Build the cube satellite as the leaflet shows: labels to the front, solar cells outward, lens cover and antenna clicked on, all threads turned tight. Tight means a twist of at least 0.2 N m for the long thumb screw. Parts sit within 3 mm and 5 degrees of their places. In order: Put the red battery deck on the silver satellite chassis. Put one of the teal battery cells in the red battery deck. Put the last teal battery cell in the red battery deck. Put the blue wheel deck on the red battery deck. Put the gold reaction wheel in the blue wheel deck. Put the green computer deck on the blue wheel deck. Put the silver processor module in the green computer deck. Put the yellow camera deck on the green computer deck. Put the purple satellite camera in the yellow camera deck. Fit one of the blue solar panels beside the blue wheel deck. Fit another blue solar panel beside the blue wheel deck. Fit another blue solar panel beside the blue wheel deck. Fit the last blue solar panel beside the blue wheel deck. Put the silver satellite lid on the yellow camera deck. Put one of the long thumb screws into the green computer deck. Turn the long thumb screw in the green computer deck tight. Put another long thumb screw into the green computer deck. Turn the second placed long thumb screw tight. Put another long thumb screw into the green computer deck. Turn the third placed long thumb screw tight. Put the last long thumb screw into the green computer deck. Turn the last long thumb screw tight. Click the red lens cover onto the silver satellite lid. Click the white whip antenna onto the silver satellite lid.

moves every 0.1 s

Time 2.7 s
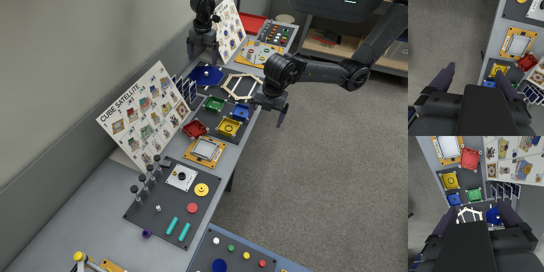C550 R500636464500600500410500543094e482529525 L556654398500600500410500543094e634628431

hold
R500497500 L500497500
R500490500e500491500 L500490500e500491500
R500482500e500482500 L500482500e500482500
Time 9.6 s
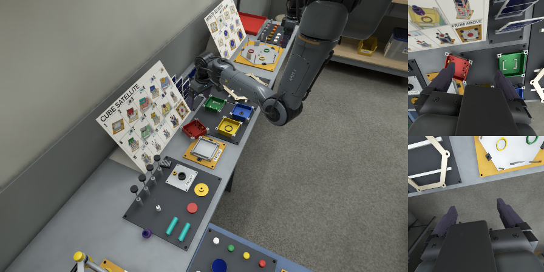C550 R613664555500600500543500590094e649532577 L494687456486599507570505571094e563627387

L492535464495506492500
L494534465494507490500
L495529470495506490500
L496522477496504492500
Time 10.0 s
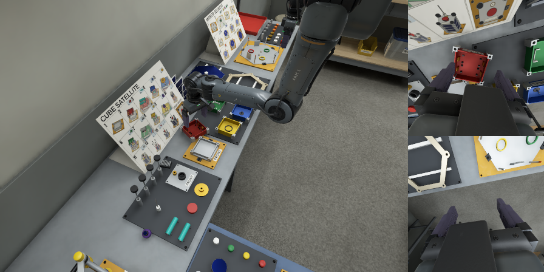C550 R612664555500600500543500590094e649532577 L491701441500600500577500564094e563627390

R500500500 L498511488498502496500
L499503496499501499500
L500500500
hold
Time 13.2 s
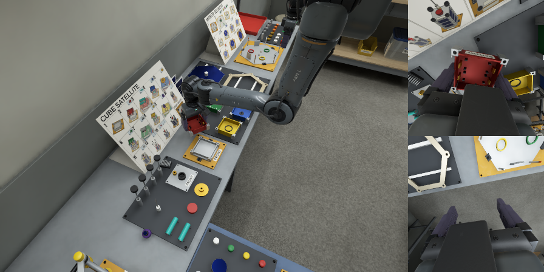C550 R612664555500600500543500590094e649532577 L492700435503600498591498541087e564627388

L507493484501541500500
L506498485501542499500
L506500486500542499500
L507501485500542500500
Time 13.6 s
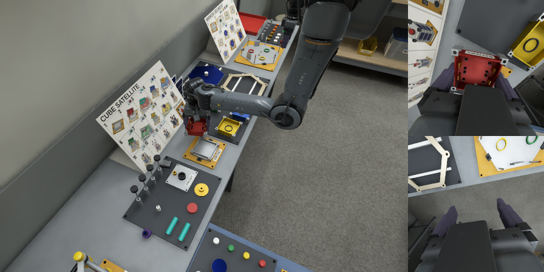C550 R612664555500600500543500590094e649532577 L495698429502600497597497477087e566627382

L507501484501542500500
L507500485501542500500
L506500486501542500500
L506501486501542499500
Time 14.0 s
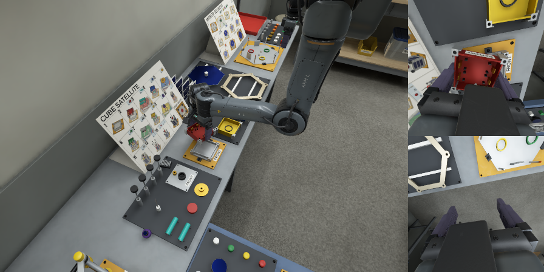C550 R612664555500600500543500590094e649532577 L498699422500600498563498422087e567626376

L506501485501541499500
L506501485501541500500
L507501485501542500500e491494477
L507502486500542499500e488492475
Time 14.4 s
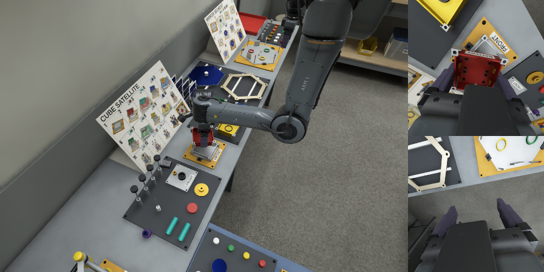C550 R612664555500600500543500590094e649532577 L501699415499600499502499400087e563625367

L507504487501540499500e484490471
L504512490501529499500e485490474
L502519494500516500500
L501513499
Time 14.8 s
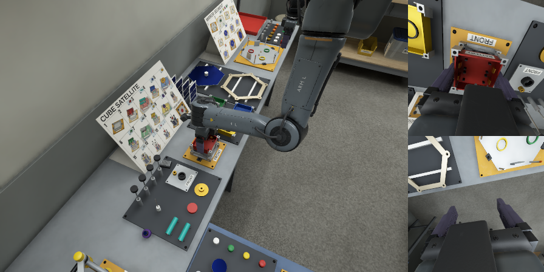C550 R612664555500600500543500590094e649532577 L503705411500600500458500409087e557620356

L500503499500501500500
hold
hold
hold
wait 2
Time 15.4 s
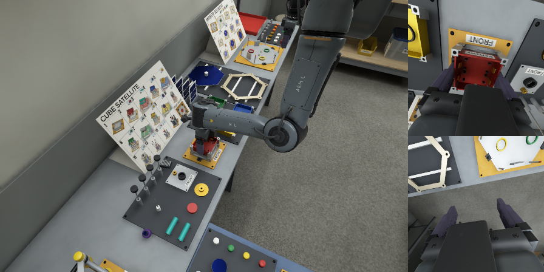C550 R612664555500600500543500590094e649532577 L503706411500600500457500410087e556620355

L500502500
L500505500
L500506499501500501500
L500505499
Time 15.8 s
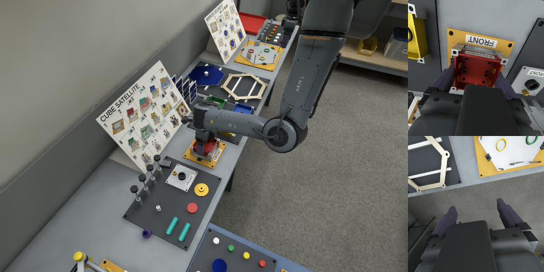C550 R612664555500600500543500590094e649532577 L503708410499600501457500410087e556620355

L500503500
hold
L500501500
hold
L500502500500500500510
hold
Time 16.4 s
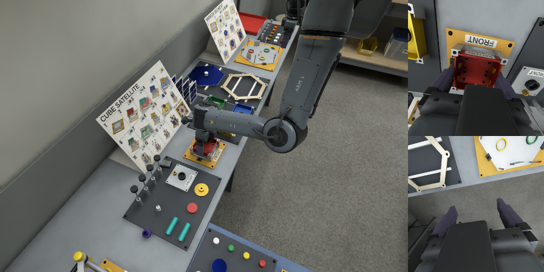C550 R612664555500600500543500590094e649532577 L503708411499600500457500410087e555619354

hold
hold
hold
hold
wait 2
